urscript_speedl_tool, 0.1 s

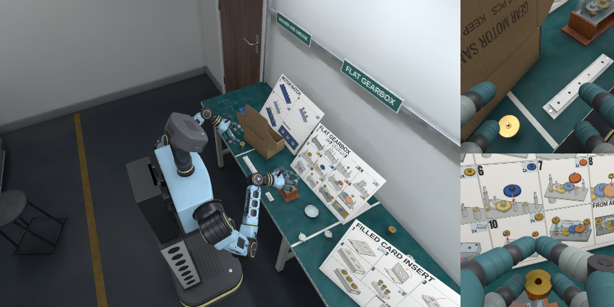R 273 1132 773, 92 33 20, 21 -1 -98, 0, tips 18 -8 131, 19 5 130, -19 18 131, -19 -17 131. L -6 1118 1066, 74 63 -24, -31 0 -95, 66, tips 19 41 131, 19 -41 131, -19 -41 131, -19 41 131. Base. Camera 1259, -3 76 64, 100 4 0

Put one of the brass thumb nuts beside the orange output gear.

speedl(in_tool([0.000, 0.001, 0.005, 0.00, 0.00, 0.00]), a=5) # right
rq_move(255) # right
set_thumb([0.000, 0.000, 0.000]) # right
set_index([0.000, 0.000, 0.000]) # right
set_middle([0.000, 0.000, 0.000]) # right
set_ring([0.000, 0.000, 0.000]) # right
speedl(in_tool([-0.150, -0.209, -0.102, 0.36, 0.11, -0.29]), a=5) # left
rq_move(101) # left
set_thumb([0.000, 0.000, 0.000]) # left
set_index([0.000, 0.000, 0.000]) # left
set_middle([0.000, 0.000, 0.000]) # left
set_ring([0.000, 0.000, 0.000]) # left
set_base([0.000, 0.000, 0.00])
